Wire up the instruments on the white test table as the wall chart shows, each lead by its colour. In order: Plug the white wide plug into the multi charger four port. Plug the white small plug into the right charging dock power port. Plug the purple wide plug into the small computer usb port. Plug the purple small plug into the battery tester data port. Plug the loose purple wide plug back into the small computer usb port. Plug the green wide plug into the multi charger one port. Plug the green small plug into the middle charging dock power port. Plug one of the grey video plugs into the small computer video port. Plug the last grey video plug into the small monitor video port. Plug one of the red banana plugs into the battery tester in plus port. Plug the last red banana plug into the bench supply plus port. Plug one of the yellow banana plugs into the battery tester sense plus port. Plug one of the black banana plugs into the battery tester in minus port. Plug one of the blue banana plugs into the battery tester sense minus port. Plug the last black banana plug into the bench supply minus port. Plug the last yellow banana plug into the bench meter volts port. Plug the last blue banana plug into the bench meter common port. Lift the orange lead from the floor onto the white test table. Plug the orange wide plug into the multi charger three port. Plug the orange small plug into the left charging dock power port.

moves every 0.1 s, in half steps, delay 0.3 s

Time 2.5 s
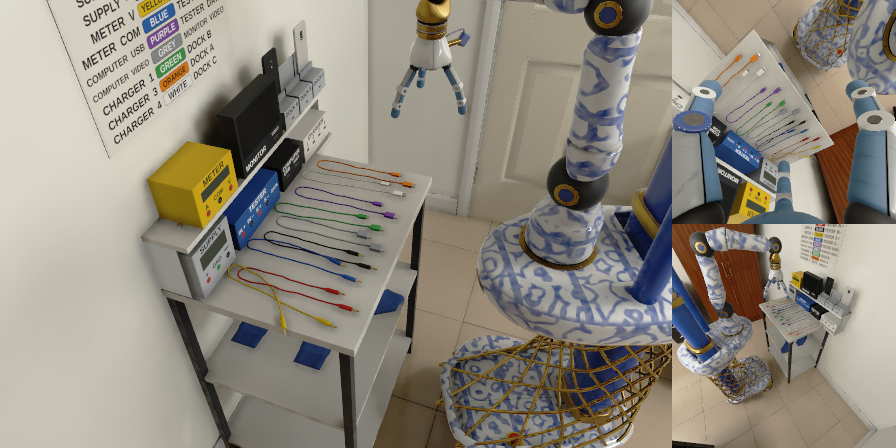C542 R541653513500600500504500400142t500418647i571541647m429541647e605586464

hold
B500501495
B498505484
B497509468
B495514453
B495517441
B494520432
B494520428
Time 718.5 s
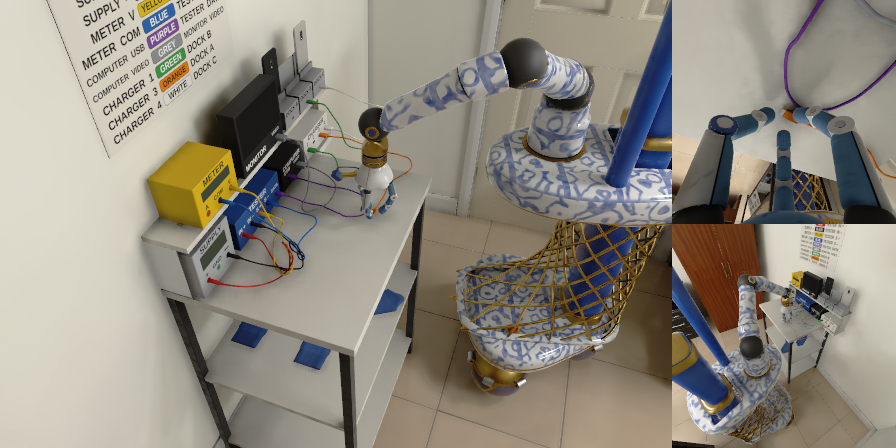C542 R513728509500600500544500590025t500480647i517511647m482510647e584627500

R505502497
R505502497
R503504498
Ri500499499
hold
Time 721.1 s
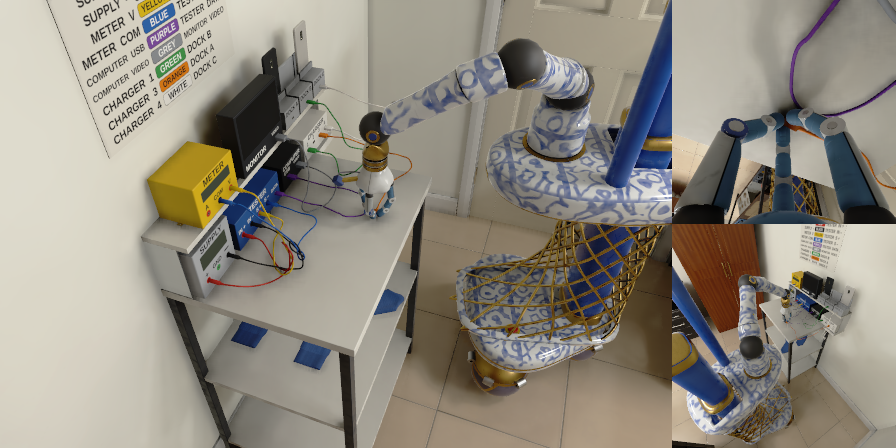C542 R514730509500600500537500593006t500492645i512505646m488505646e584627501

R500494500m507498497
R503486500500498500500i493498497
R508480504500486500500
R515476507500470500500
R522480507502456499500
R517488503502468499500
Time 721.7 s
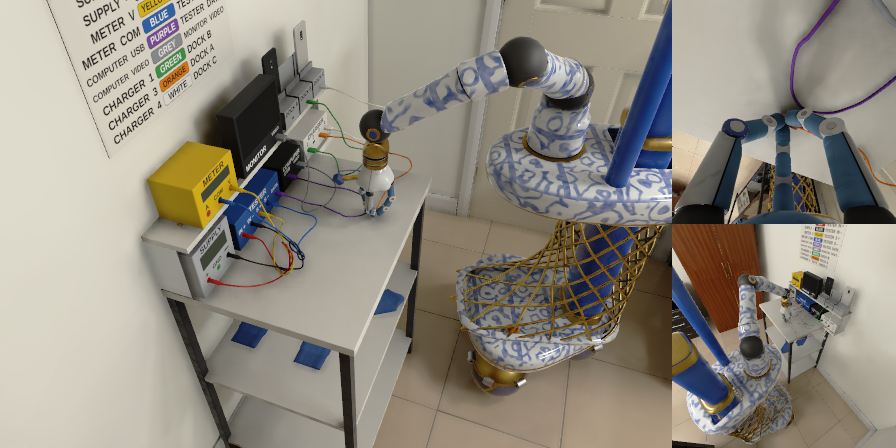C542 R514728509500600500535500594003t500493645i510504646m490504646e584626501

hold
R500500500500498500500
hold
hold
R520496503500464500500
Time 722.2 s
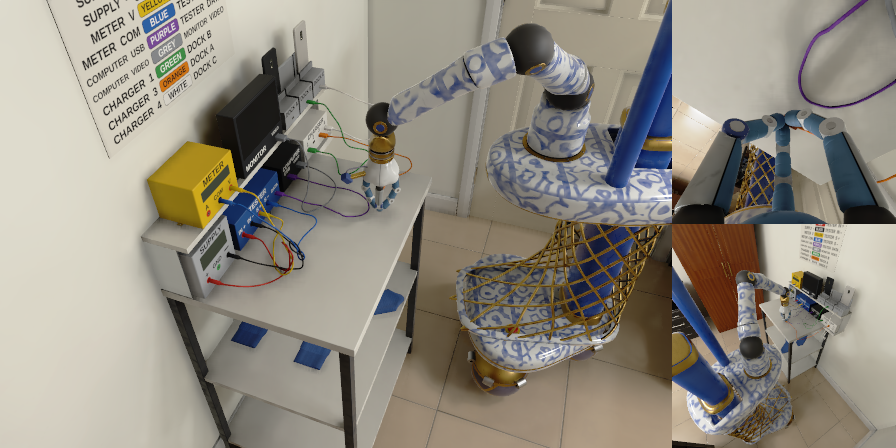C542 R517725510500600500513500599003t500493645i510504646m490504646e587621503

R541492506499430498500
R545492505499424498500
R540498501502434499500
R535504497502438499500
R537504496502440499500
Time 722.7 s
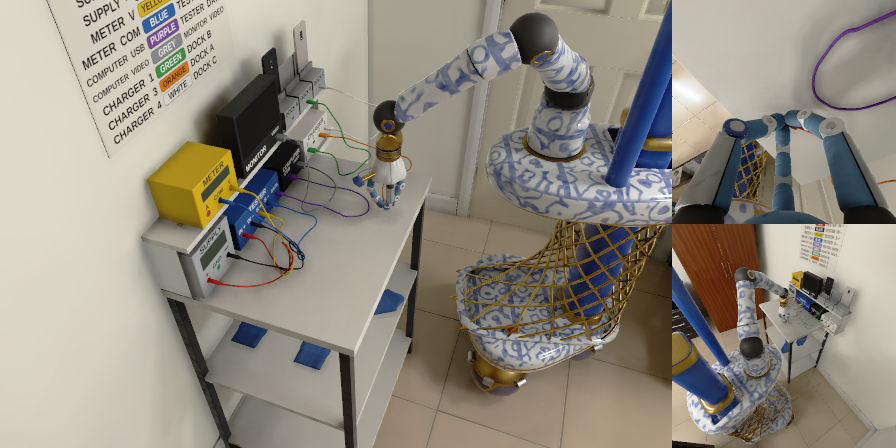C542 R523724511500600500481500598003t500493645i510504646m490504646e589617506

R535504497502440499500
R535506495500440497500
R534506493500440497500e511484512
R534506493500442500500e514484510
R542508490500452500500
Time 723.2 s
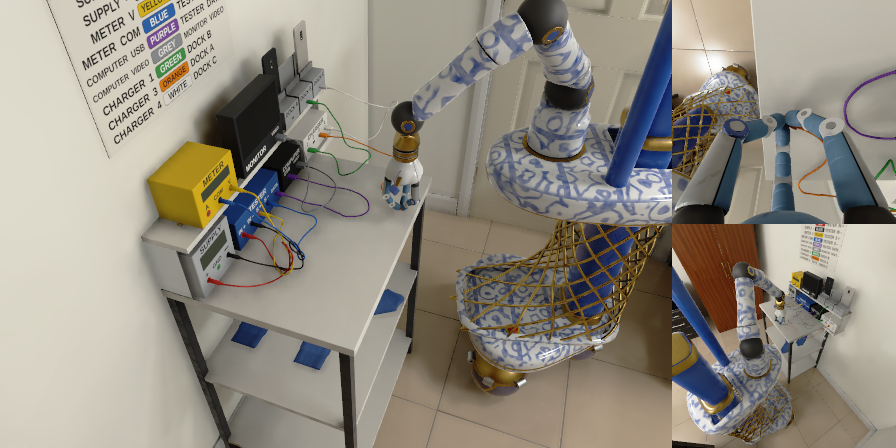C542 R531725510499600500435499576003t500493645i510504646m490504646e593609511

R550510487500466500500
R556510482500482497500
R559512480
R555512481500500500500
R545510483
